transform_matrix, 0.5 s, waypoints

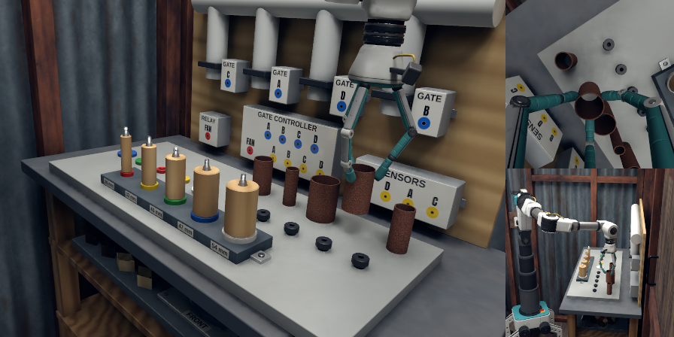R 441 -651 987, 0 0 -100, -5 100 0, 41, tips 0 -27 199, 23 14 199, -23 14 199. Base. Camera -221 -640 1196, 91 24 -32, 28 -96 7
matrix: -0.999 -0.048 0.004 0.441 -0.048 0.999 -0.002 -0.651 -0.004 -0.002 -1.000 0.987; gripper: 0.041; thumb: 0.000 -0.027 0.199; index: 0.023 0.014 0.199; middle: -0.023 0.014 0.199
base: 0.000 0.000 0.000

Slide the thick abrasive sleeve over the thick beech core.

matrix: -0.999 -0.043 0.002 0.403 -0.043 0.999 0.000 -0.550 -0.002 0.000 -1.000 1.064; gripper: 0.027; thumb: 0.000 -0.018 0.196; index: 0.010 0.006 0.196; middle: -0.011 0.006 0.195
base: 0.000 0.001 0.000
